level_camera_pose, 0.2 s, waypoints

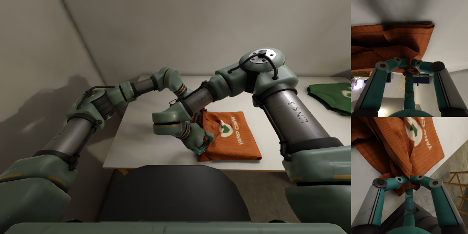R 125 441 249, 63 76 15, 47 -23 -85, 6, tips 0 -13 144, 9 4 143, -9 4 142. L 124 441 437, 64 77 -3, -37 34 86, 4, tips 0 10 143, 9 -5 143, -7 -5 143. Base. Head 0 48. Camera 1319, 0 75 67, 100 0 0
R531610312563576515547477415006t500500500i500500500m500500500 L531610359564577497463534586004t500500500i500500500m500500500 B500500500 E500500

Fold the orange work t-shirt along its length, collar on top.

R527612312573567514543471415003t500516491i480490485m520489486 L527612359574567497467539586006t500485491i480511486m520513485
